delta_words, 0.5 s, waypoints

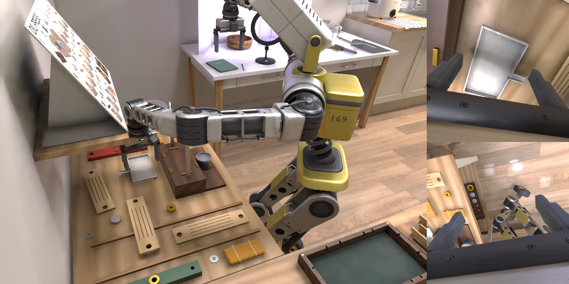R 75 408 1342, 0 100 0, 91 0 42, 110. L -243 674 868, -3 100 0, -87 -3 -50, 103. Base. Camera 1539, 1 56 83, 100 -2 0

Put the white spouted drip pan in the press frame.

R right 0 L left 1 down 1 away 6 cw 8 tipright 2 B500500500
